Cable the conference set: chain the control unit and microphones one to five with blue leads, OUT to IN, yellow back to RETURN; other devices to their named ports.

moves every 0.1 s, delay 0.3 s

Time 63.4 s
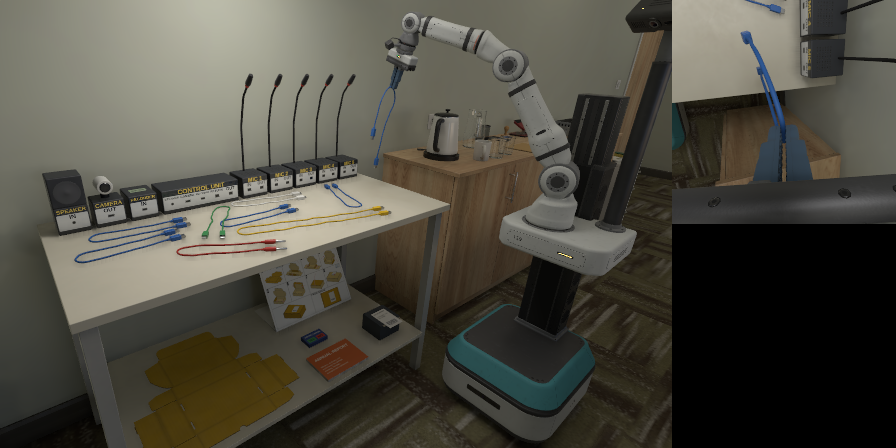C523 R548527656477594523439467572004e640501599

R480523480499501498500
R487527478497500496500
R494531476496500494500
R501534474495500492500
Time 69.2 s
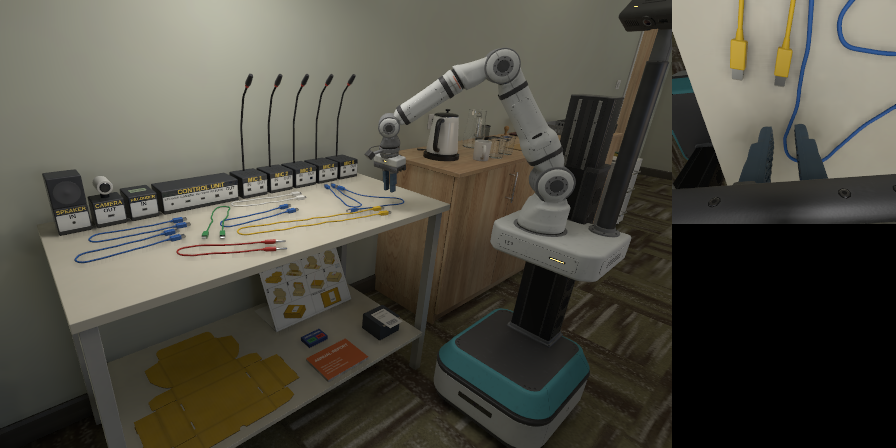C523 R549608590511599509436500577020e621501570

B542500499
B544500499
B547500499
B549500499
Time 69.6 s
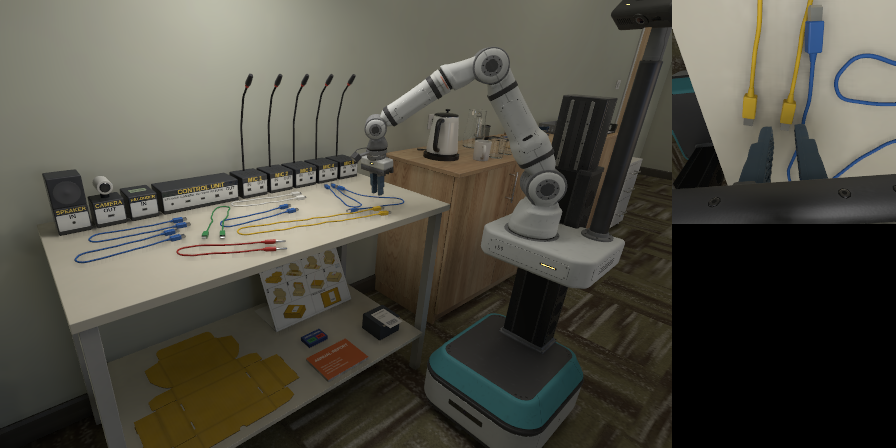C523 R535608578511599509436500577020e608501559

B551500499
B553500498
B554500498
B555500498
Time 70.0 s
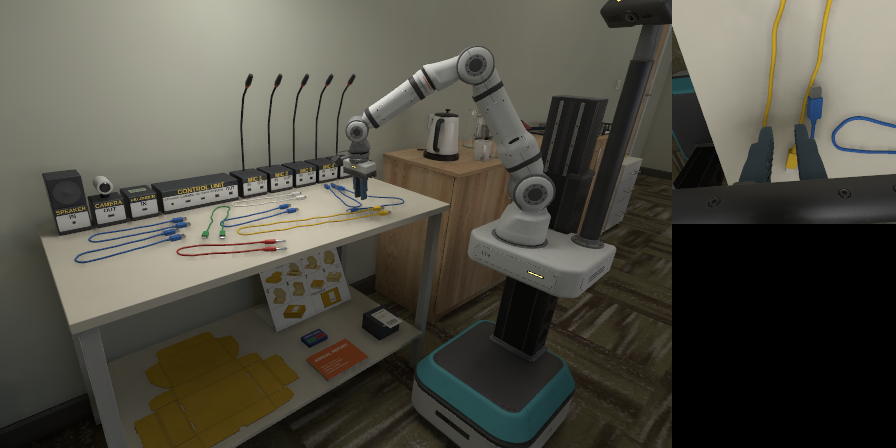C523 R521608566511599509436500577020e592501546

B556499498
B557499498
B557499499
B558499499
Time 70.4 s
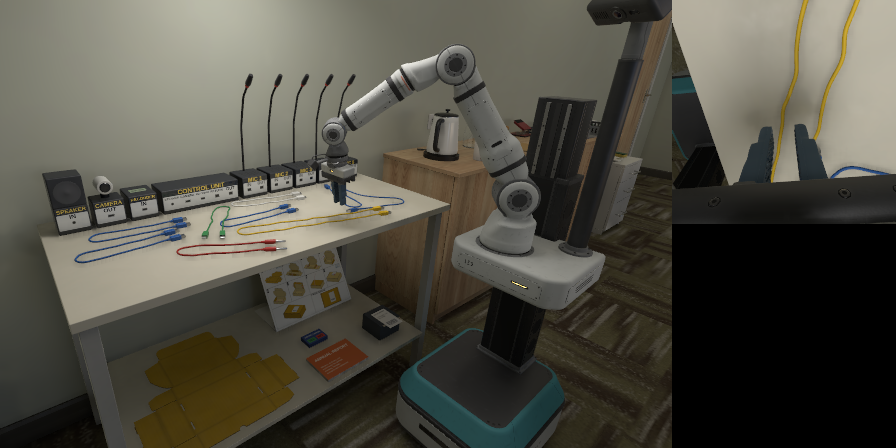C523 R503608551511599509436500577020e574501530

B558499499
B558499499
B557499500
B557499501
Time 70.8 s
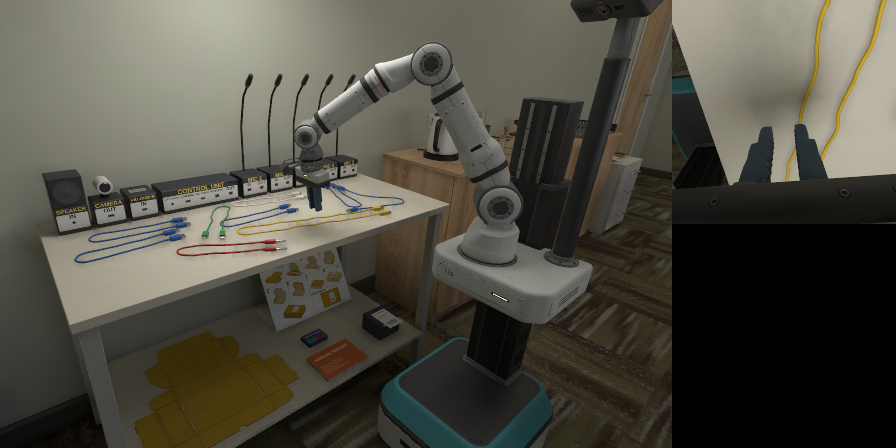C523 R481608534511599509436500577020e555501515

B556499502
B555499502
B554499502
B552499502
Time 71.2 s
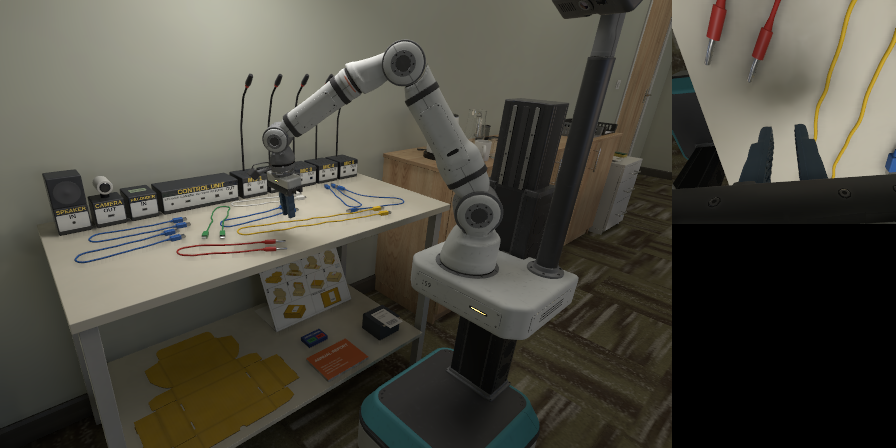C523 R463608519511599509436500577020e536501499

B550499502
B548499502
B546500502
B544500502
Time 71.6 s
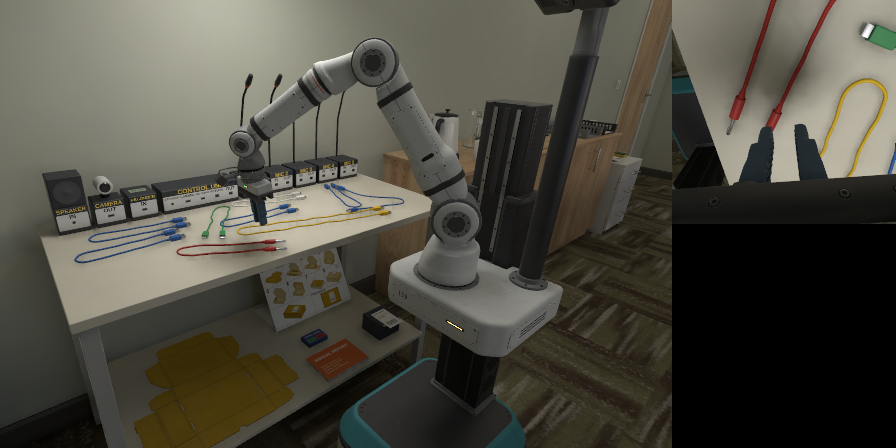C523 R446608504511599509436500577020e518501485

B542500502
B539500502
B536500501
B533500501
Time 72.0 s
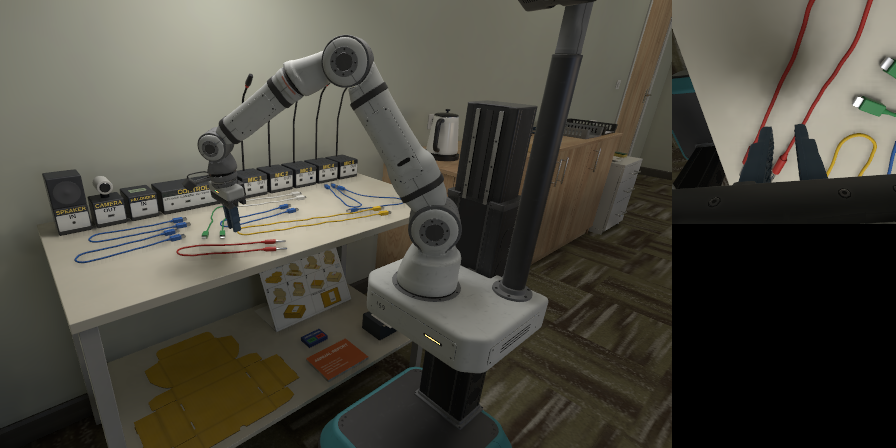C523 R431608492511599509436500577020e504501472

B530500501
B527500501
B524500501
B521500501
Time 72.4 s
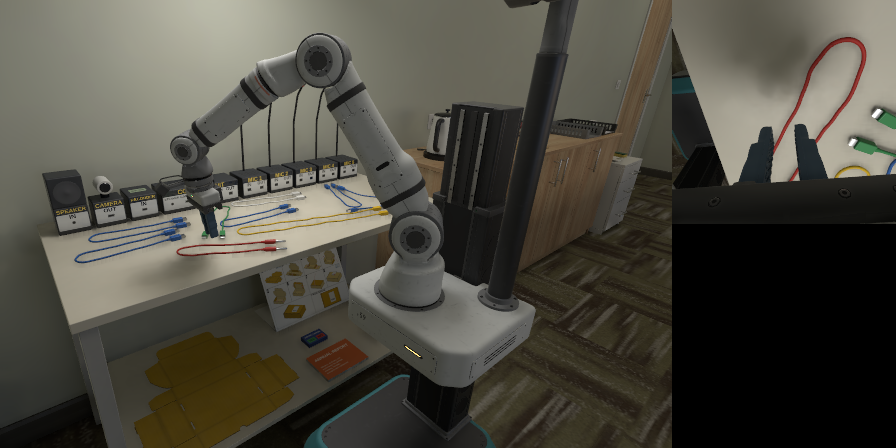C523 R422608485511599509436500577020e492501463

B517500501
B513500501
B509500501
B506500501
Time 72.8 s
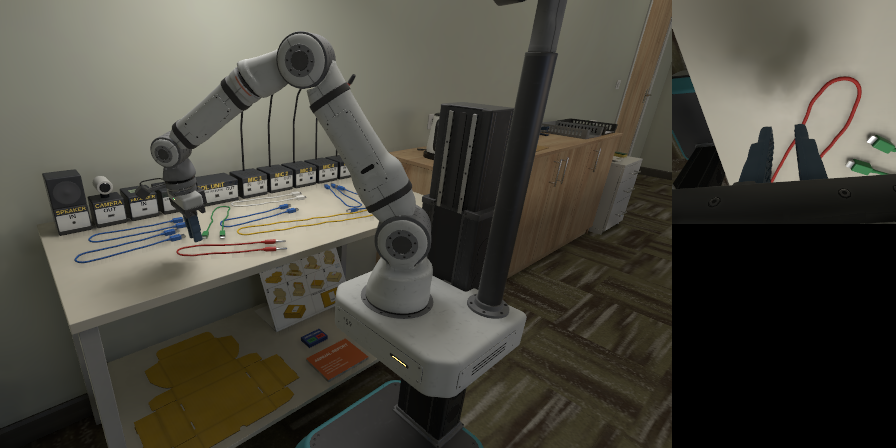C523 R415608479511599509436500577020e485501457

hold
hold
hold
hold
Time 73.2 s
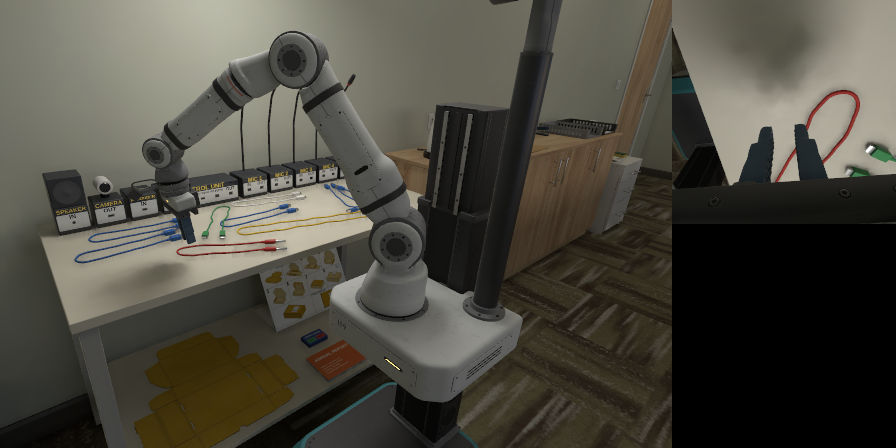C523 R412608477511599509436500577020e483501456

hold
R500500512500492500500 B500500500
R499500525500482500500
R499500537501473500500
R499499544501468500500
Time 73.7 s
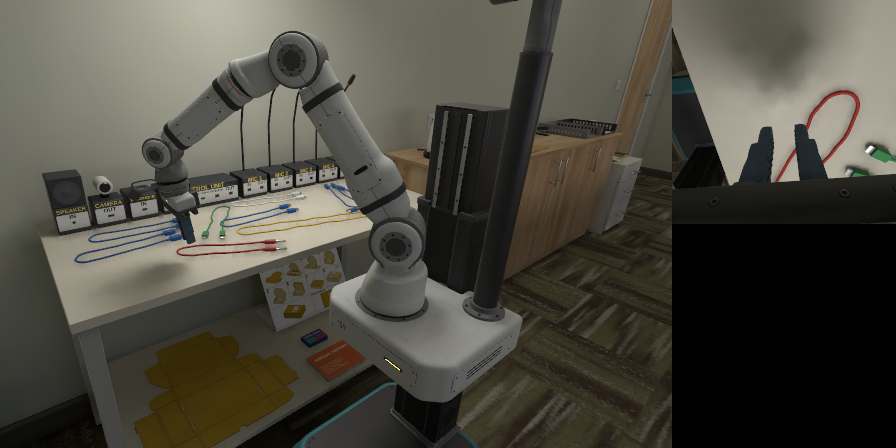C523 R412608477511599509435500576020e483501456

R498499548501465500500
R498500550501464499500
R498500549501464499500
R498499549501464500500
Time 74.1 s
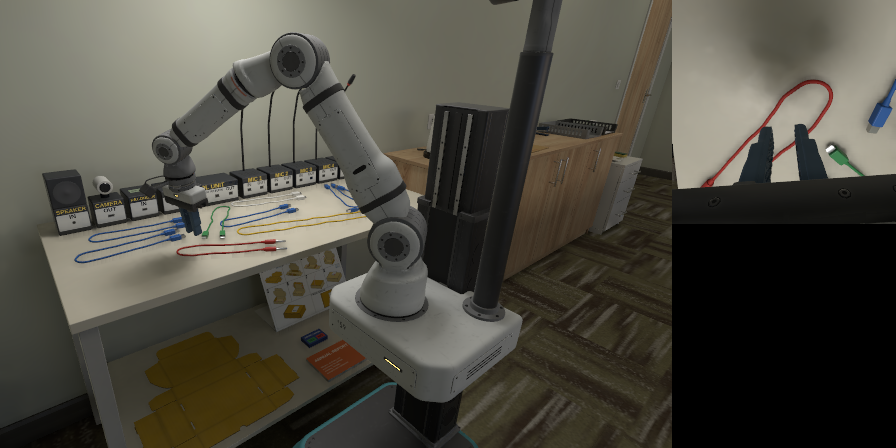C523 R412608494506599513410500544020e484502463

R499499549501464500500
R499500549501463500500
R498500549501463500500
R498500550501464500500
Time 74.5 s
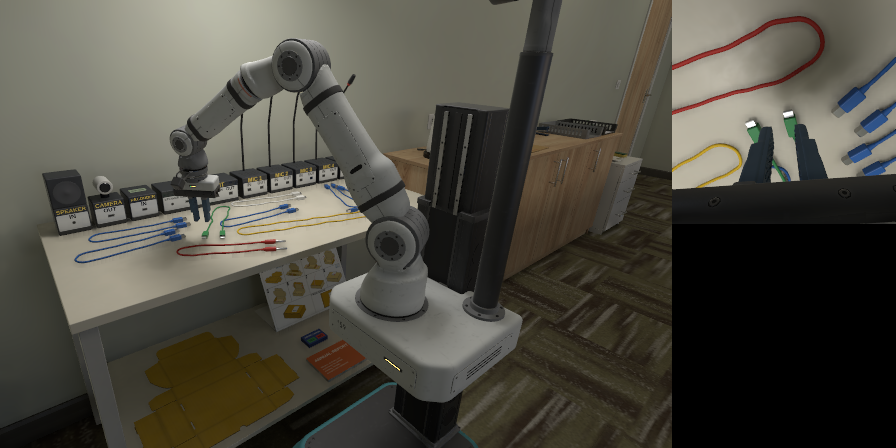C523 R410608518498599515401500485020e483504472

R498499550501464501500
R498499549501464501500
R499499549501464500500
R499500549501463500500
